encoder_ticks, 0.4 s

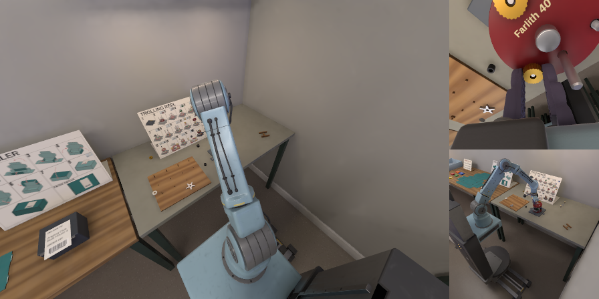R joints 13 41 -20 97 5 52 -22, 544 -233 914, 0 0 -100, -54 -84 0, 19. Torso joints 521. Base. Camera 5 135 1512, 57 -44 -70, -61 -79 0
2191,2519,1825,3157,2104,2636,1795,19,521,0,0,2048

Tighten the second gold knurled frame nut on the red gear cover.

2086,2568,1645,3140,2252,2702,2239,10,521,0,0,2048
